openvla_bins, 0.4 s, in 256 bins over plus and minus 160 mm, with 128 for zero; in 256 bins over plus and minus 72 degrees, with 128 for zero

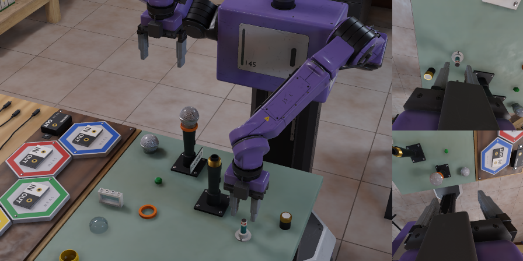R -87 -190 1625, 0 81 58, -92 -23 31, 94. L 116 194 1499, 0 81 59, -92 -23 31, 39. Camera 1118, 0 -81 -59

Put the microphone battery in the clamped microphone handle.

128 128 128 128 128 128 255 128 140 137 128 128 128 76
